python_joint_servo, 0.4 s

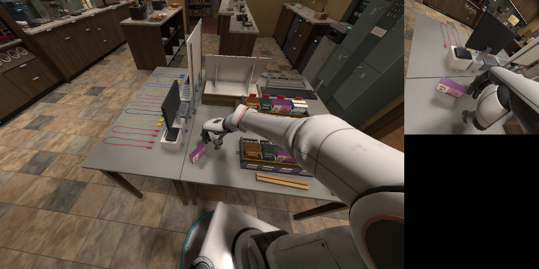R joints -32 -2 129 29 34 -70, 417 315 117, -2 -5 -100, 43 90 -5, 45, tips 21 33 177, 34 100 178, 9 99 178, -14 57 93, -30 56 84. Torso joints 447. Base. Camera 10 189 712, 58 26 -77, 41 -91 0
arm.servo_j([-0.551, -0.043, 2.247, 0.498, 0.592, -1.229])
arm.gripper.move(0.045)
arm.move_thumb(0.021, 0.033, 0.177)
arm.move_index(0.034, 0.100, 0.178)
arm.move_middle(0.009, 0.099, 0.178)
arm.move_ring(-0.014, 0.057, 0.093)
arm.move_little(-0.030, 0.056, 0.084)
torso.move(0.447)
base.move(0.000, 0.000, 0.000)

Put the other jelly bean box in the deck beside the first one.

arm.servo_j([-0.670, 0.033, 2.230, 0.717, 0.573, -1.472])
arm.move_thumb(0.021, 0.033, 0.176)
arm.move_ring(-0.014, 0.056, 0.093)
